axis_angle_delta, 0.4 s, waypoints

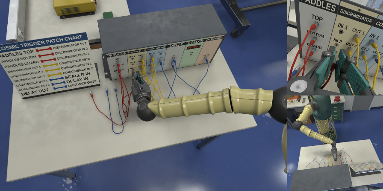R 983 -397 147, 82 -46 -34, -49 -87 0, 11. Camera 594 -68 989, 31 -31 -90, -67 -74 2

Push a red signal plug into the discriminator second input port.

position: 4.2 -2.4 0.0; rotation: -0.37 -0.72 -0.58 0.8; gripper: 0.0
